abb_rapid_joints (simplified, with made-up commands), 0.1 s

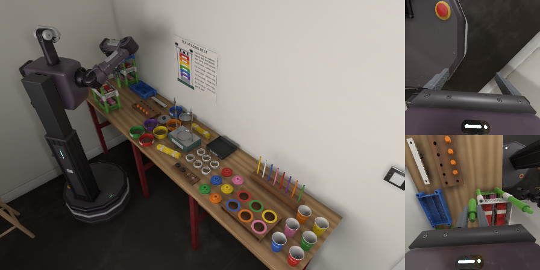R joints 129 38 -121 118 -72 23 111, 422 -160 1041, 1 -1 -100, -82 58 -1, 19. L joints 8 21 -119 30 3 -8 116, 74 293 393, 0 0 -100, 0 100 0, 110. Torso joints 746. Base. Camera -1187 -1265 2101, 72 20 -66, 26 -96 0
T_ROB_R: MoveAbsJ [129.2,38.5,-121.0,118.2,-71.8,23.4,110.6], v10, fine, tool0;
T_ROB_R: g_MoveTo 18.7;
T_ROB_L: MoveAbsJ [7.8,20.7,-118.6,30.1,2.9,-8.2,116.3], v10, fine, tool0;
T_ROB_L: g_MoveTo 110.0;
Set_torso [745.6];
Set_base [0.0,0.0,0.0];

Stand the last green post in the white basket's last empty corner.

T_ROB_R: MoveAbsJ [128.3,36.0,-118.8,119.9,-70.8,23.6,115.6], v200, fine, tool0;
T_ROB_R: g_MoveTo 0.0;
T_ROB_L: MoveAbsJ [7.7,20.5,-118.6,29.6,2.8,-8.0,116.3], v20, fine, tool0;
Set_base [0.0,0.3,0.0];
